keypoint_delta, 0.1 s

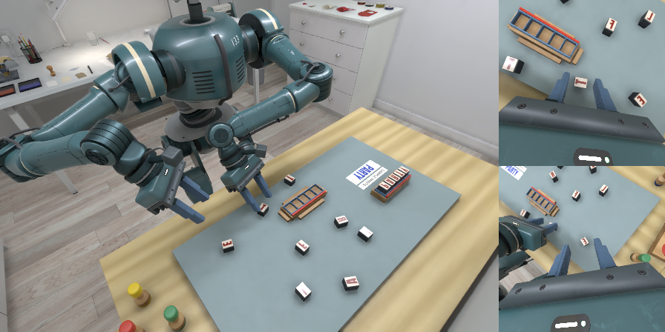R -125 419 328, 58 81 -3, -5 0 -100, 45. L 3 541 439, 47 82 -33, -58 0 -82, 45. Base. Camera 1406, -4 69 73, 100 6 0

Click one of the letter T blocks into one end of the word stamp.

R499500499500502500500501500 L500500500500500500501501500 B500500500
